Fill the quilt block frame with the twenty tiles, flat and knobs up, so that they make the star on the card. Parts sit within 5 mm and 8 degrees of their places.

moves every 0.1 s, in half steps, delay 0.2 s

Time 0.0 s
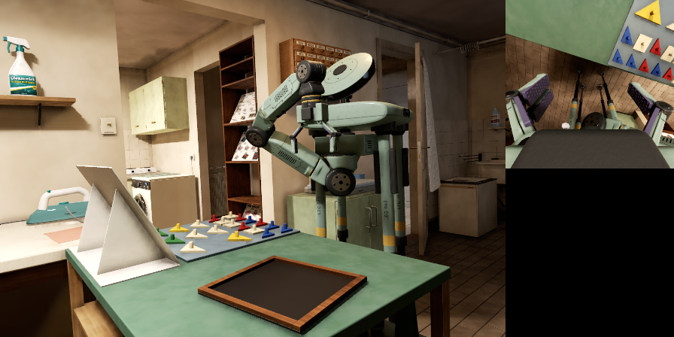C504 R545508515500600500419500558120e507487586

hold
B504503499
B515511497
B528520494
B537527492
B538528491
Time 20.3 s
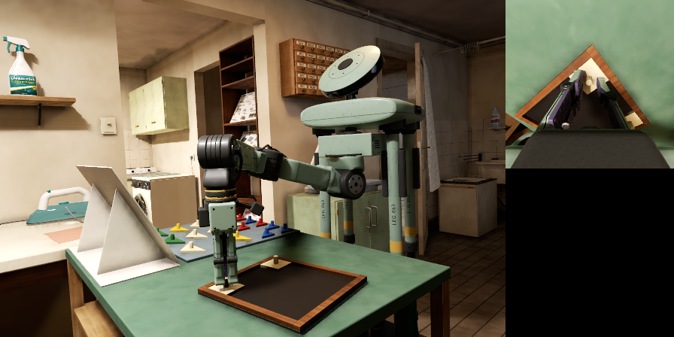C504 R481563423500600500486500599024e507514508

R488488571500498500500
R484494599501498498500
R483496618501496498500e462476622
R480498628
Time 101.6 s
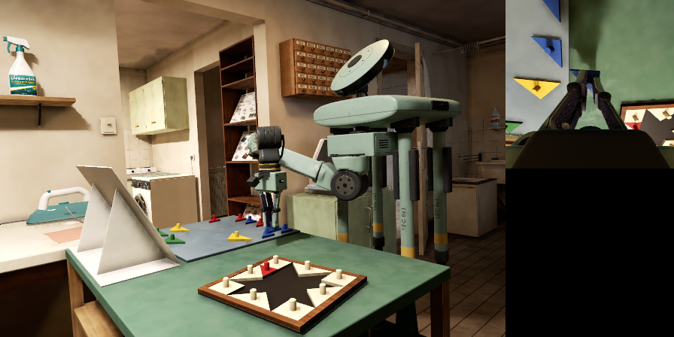C504 R510557498500600501569500428008e506505587

R494500378497496501500
R494500378497496501500
R494502378497496501500
R494502378497496501500
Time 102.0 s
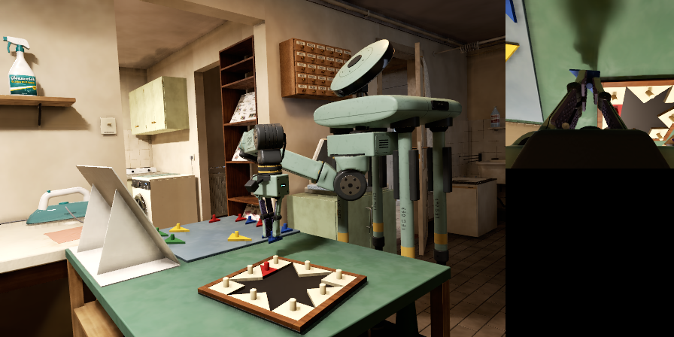C504 R509557472500600501571501430008e499503561

R493502376497496501500
R492502378499496502500
R492500378499496502500
R494500376497496501500
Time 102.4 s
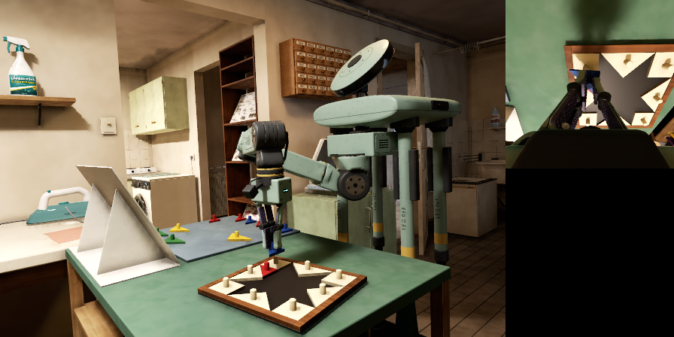C504 R507557443500600501574500432008e501505528

R494504385497496503500
R493508393497496503500
R493512408497496501500
R495514432499496502500
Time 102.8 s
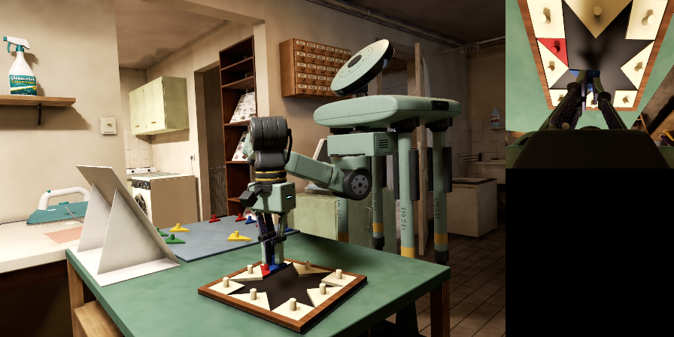C504 R506557420500600501575500434008e508507509

R494512459
hold
hold
R497500501
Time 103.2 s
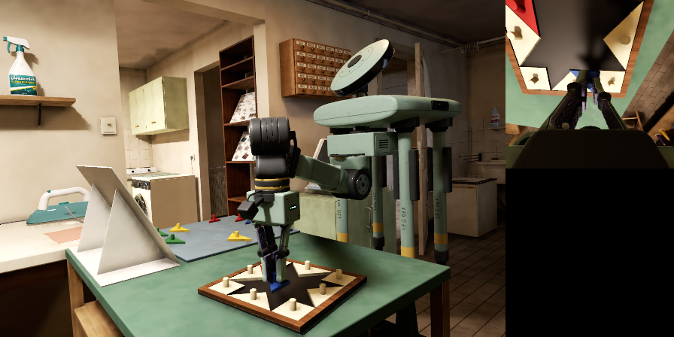C504 R505559405500600501577501436008e519512492

hold
hold
hold
hold
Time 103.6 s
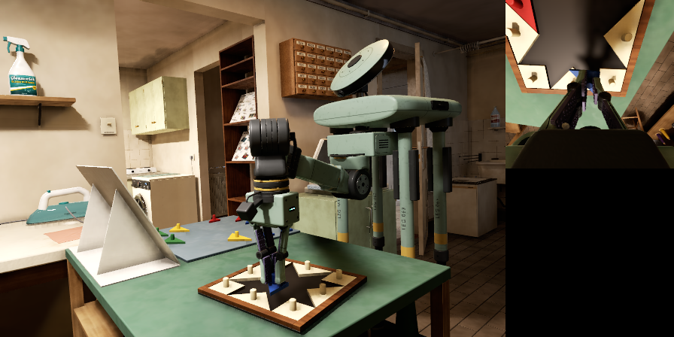C504 R505559405499600501577501436008e518512493

R500510500500498500500
R500520500
R500526500500498500500
R500524500
R500520500
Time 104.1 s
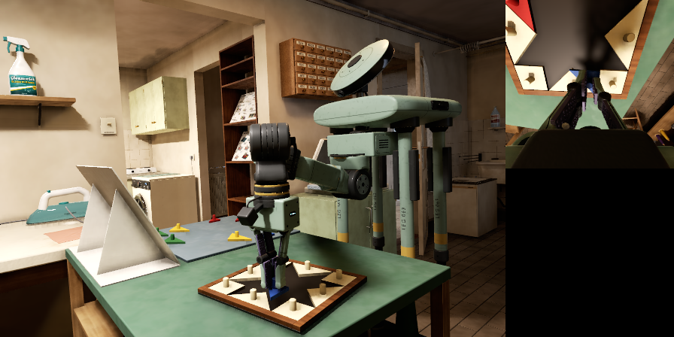C504 R505562405499600501578501437008e518513493

R500518500
R500512496
R499508491
hold
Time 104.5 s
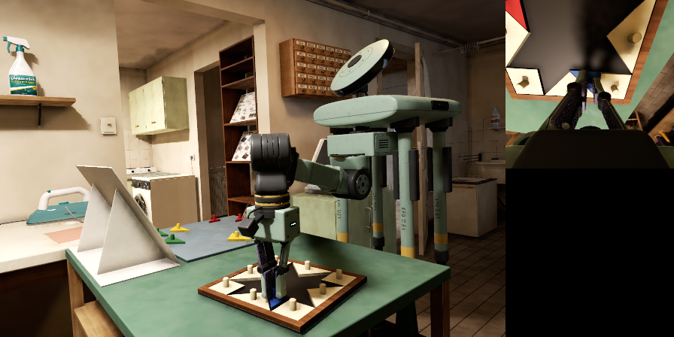C504 R505566405499600501578501437008e517515493

hold
hold
R498500499500498500515
hold
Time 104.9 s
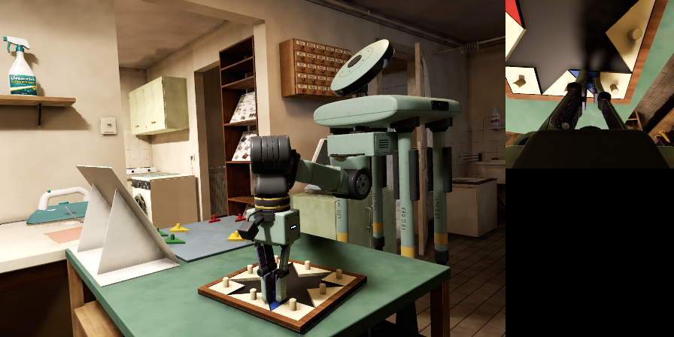C504 R505567404499600501578501437008e518516492

hold
hold
hold
hold
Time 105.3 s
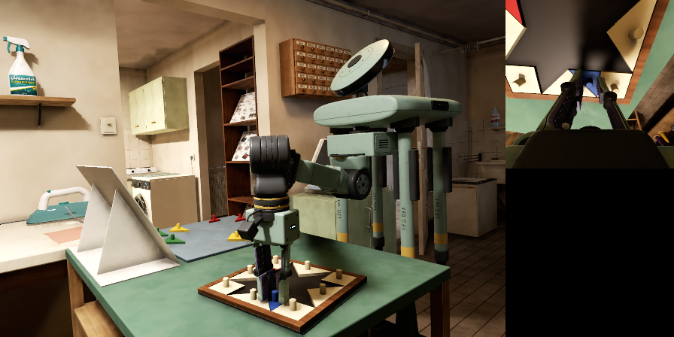C504 R505567403499600501578501438024e518516492

R500490500
R500474500
R502464505
R501466515
R498476533
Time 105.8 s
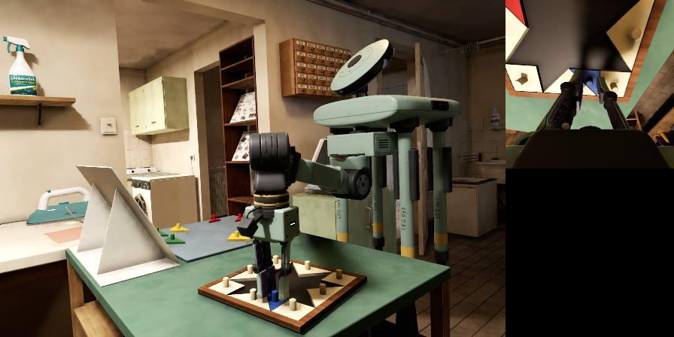C504 R505564403499600501578501438024e518515492

R498484557
R499490585e446470593
R501494607
R500498621501502498500
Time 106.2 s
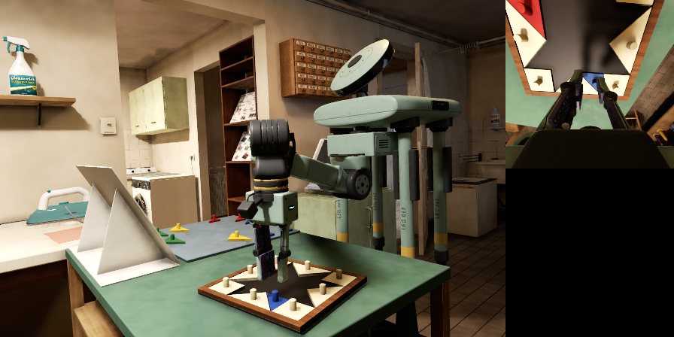C504 R505559410499600500578501438024e514510499

R501500624
R501500624e463492623
R501500624e465518619
R499500623e472524616
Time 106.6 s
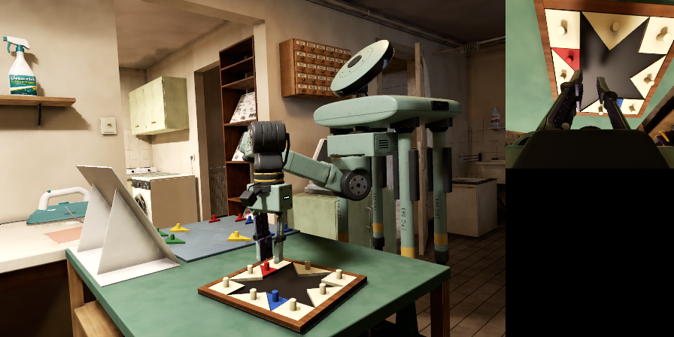C504 R505558434499600500578501437024e503504525

R499502625e485512620
R501500624
R502500622501500498500
R500500621
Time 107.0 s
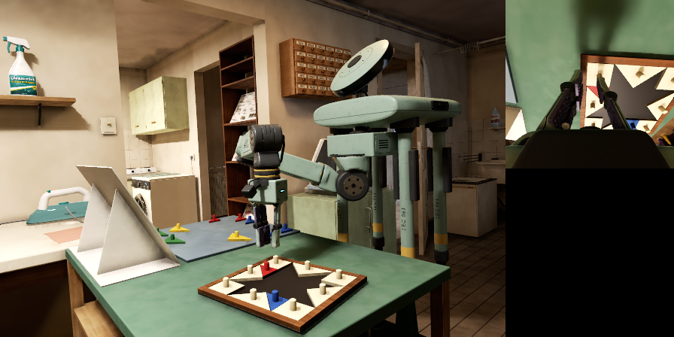C504 R505558461499600499578501437024e498507550

R499500623
R500500621
R499500623e547506620
R501502620e556508614
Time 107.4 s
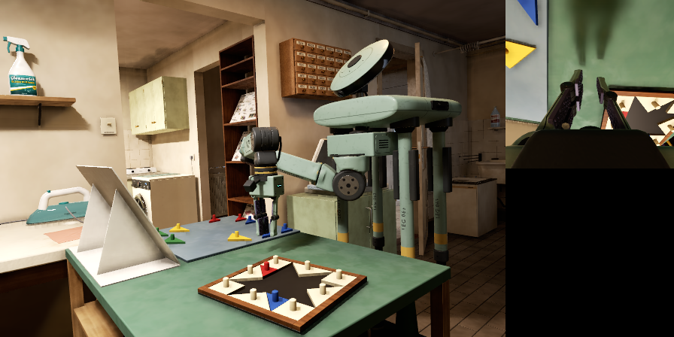C504 R506558487499600499578500437024e501508577

R501506613
R501510596
R500512570
R499510542
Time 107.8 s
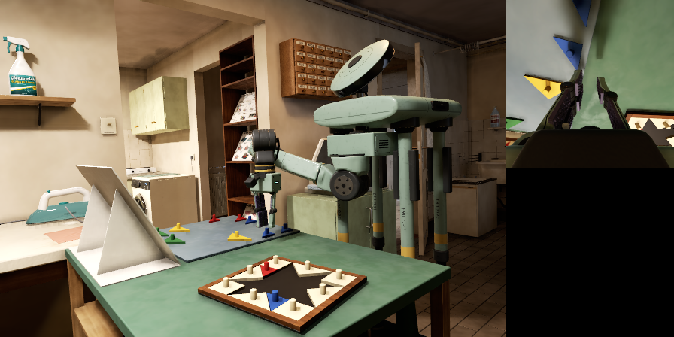C504 R506558512499600499578500437024e512511601

R498504516
hold
R500500500
hold
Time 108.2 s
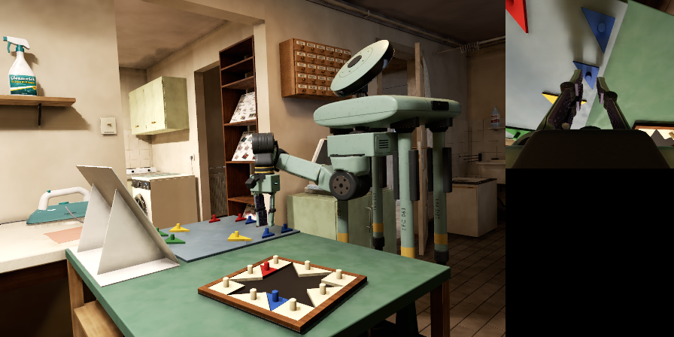C504 R506560522500600499578500437024e518515610

hold
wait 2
R501514503
R500526504
R500528504
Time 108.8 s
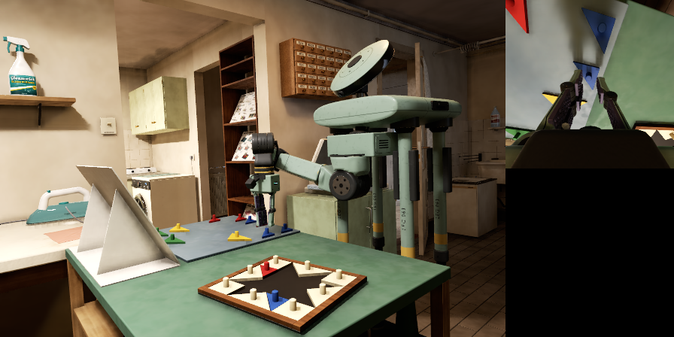C504 R506560522500600500578500437024e518514610

R501522503
R500512500
hold
hold
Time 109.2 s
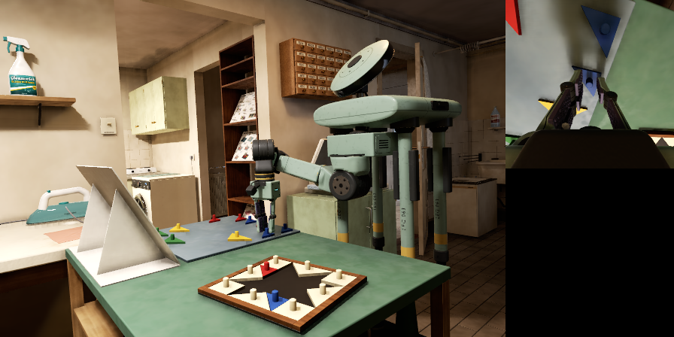C504 R506566522500600500578500437024e518517611

hold
R500500500500500500476
hold
hold
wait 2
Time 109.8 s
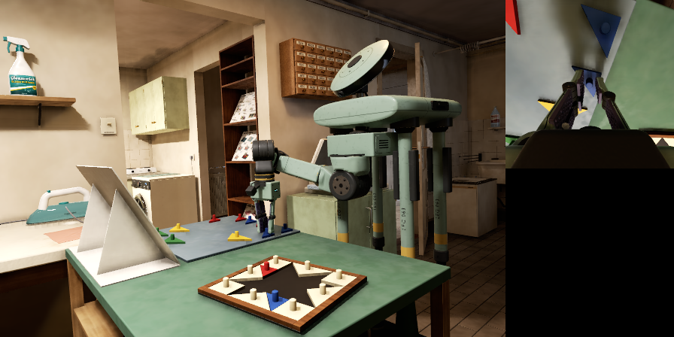C504 R506566522500600500578500437016e518517611

hold
hold
hold
R500490500
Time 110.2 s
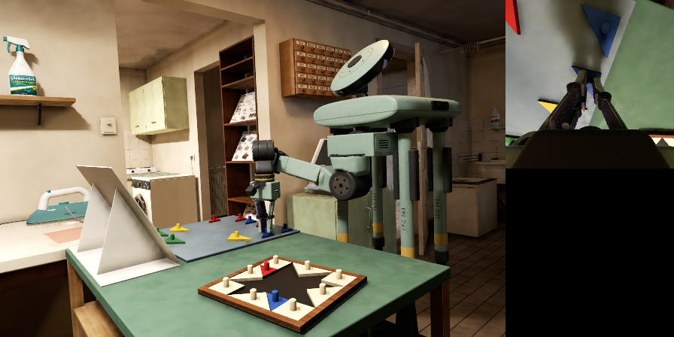C504 R506566522500600500578500437009e518517611

R500472500
R500462496500504500500
R497464484501510498500
R494474466501518498500
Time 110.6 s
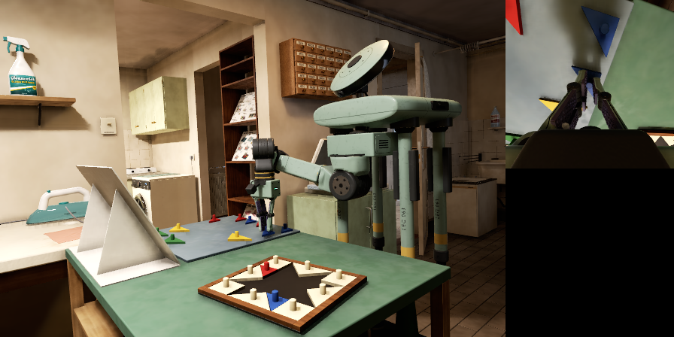C504 R506562522499600500578500437008e518515611

R492484442500528500500
R486490416499540502500
R483496391499548502500e453458402
R480498380497550501500e442490387
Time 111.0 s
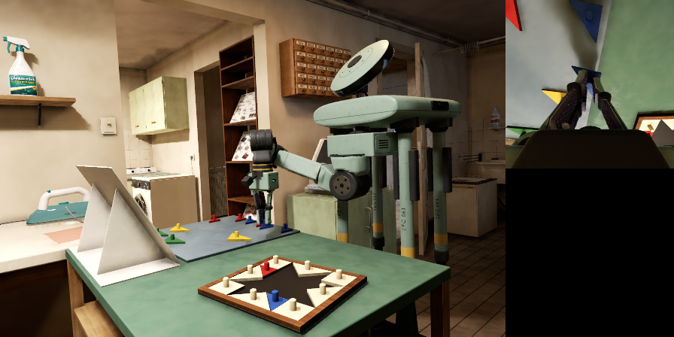C504 R505557513500600500566500425008e513506599

R481500373497552501500e446498380
R480500375497552501500e453510378
R480500375499550502500e464510378
R479502373499552502500e476502374
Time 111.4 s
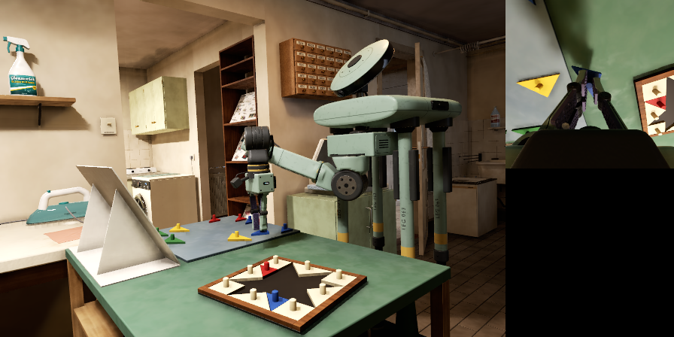C504 R501557491500600500538500408008e504504581

R481502373499552502500
R481500373497552501500
R480500375497552503500
R479502377497550503500
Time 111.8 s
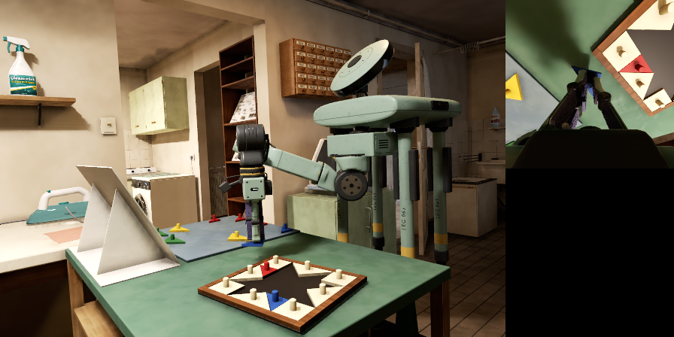C504 R497557464501600501502501400008e498504554

R482506387497546501500
R483510406497538501500
R486514429499530502500
R492512459499518502500
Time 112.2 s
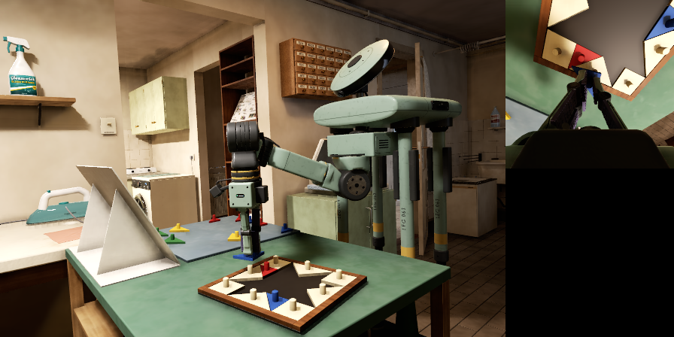C504 R493557439501600500466501406008e502505528

R496506482
hold
hold
hold
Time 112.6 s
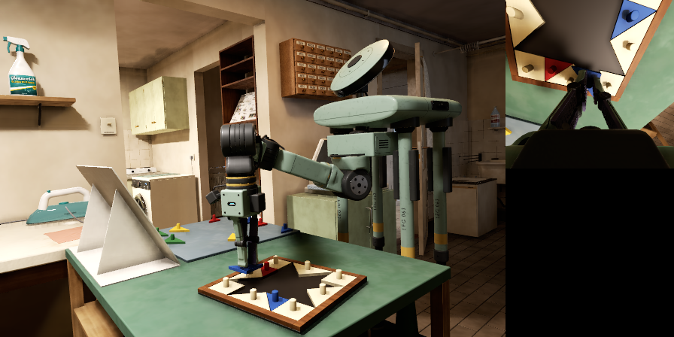C504 R491559428500600500453500412008e505507517

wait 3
R500510500
R500520500
R500526500
R500524500
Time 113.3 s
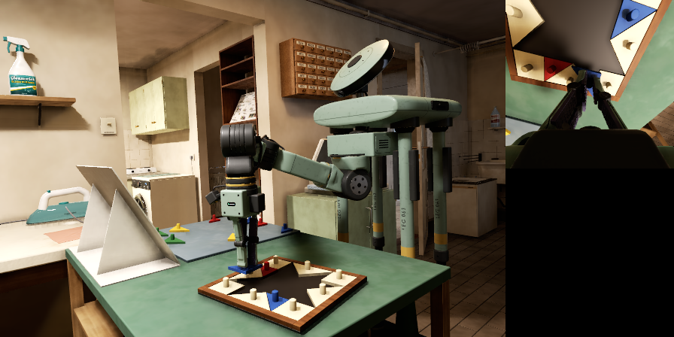C504 R491560429500600500453500412008e504507518

R500520500
R500518500
R497512501
R495506502
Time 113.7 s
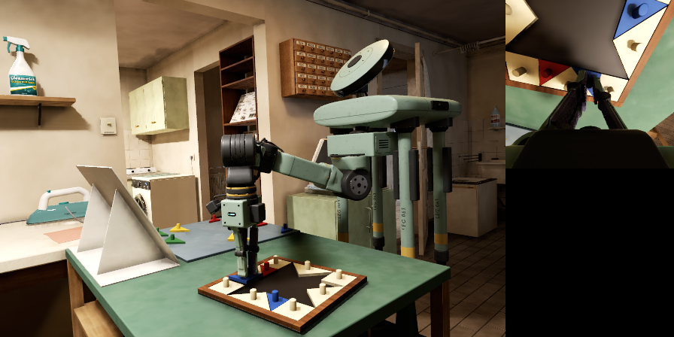C504 R491565429500600500453500412008e503509518

R495502502
R497502501
hold
hold
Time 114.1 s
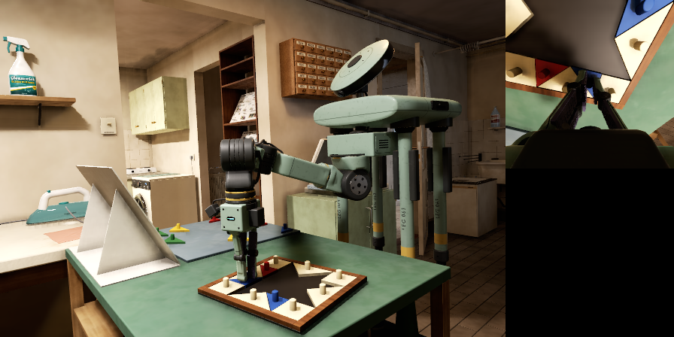C504 R490566429500600500453500412008e503510518

R500502500500500500515
hold
hold
hold
hold
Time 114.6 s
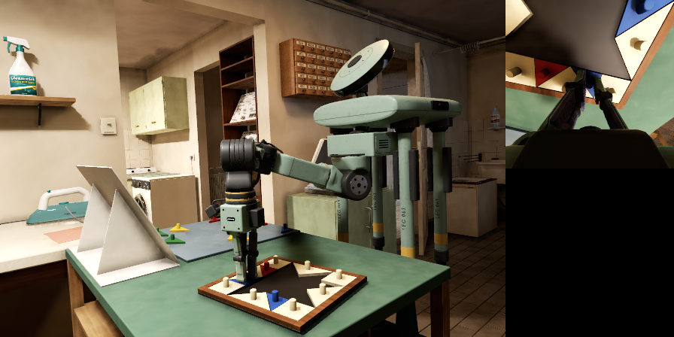C504 R490567429500600500453500412020e503510518

hold
R500490500
R500472500
R502464505
R505466515
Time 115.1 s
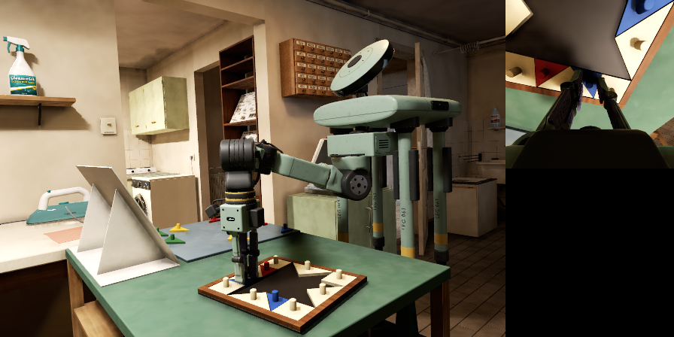C504 R490565429500600500453500412024e503509518

R509476533
R515484557
R525492584e479488586
R533496608e471508609
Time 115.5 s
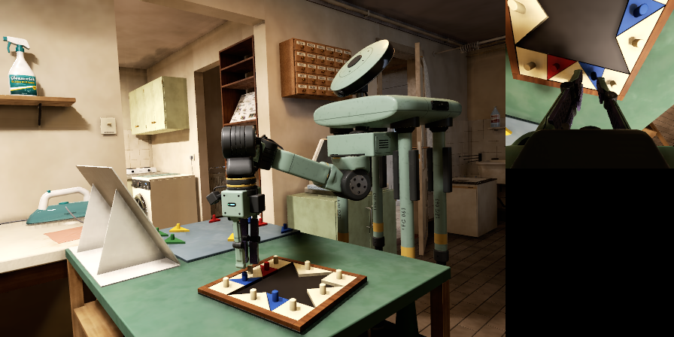C504 R491559432499600500453500412024e503506522

R535498618e478508618
R537500625e490498624
R535500624e501496618
R537500625
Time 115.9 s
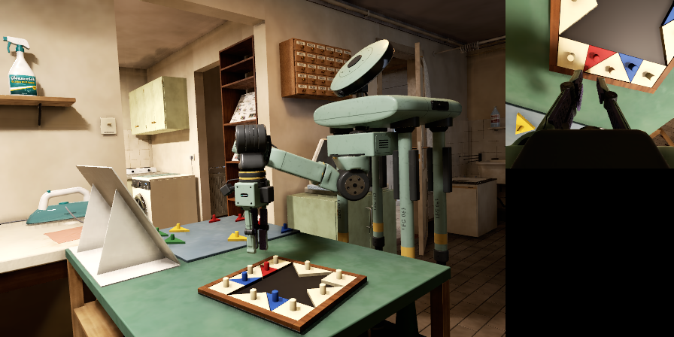C504 R497558453499600499453499412024e498505544

R538500623
R536500622
R536500626
R536500626e542518622
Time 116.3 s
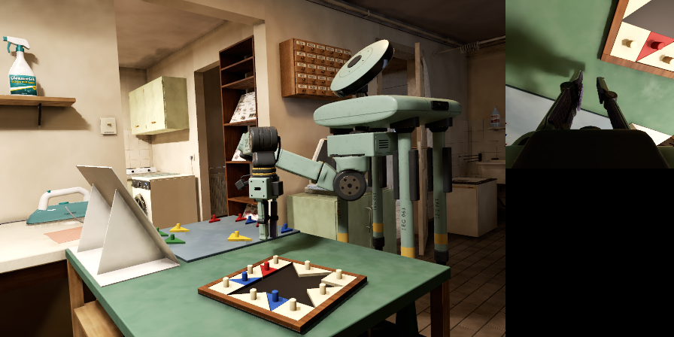C504 R506558482499600499453498412024e502504576

R537500625e550526619
R537500625e564526622
R535502619e579516615
R534506615
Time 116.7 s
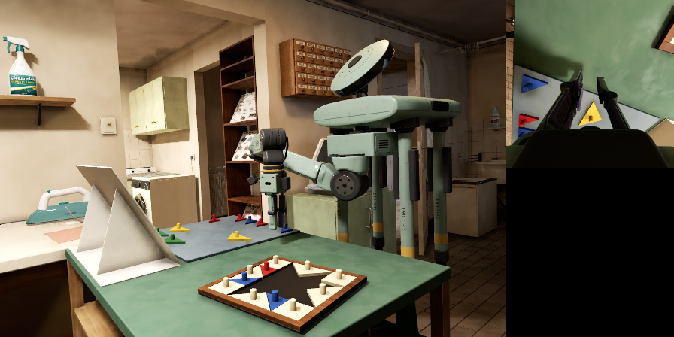C504 R513558505499600499453498412024e510507596

R530510592
R519512569
R513510541
R506504519
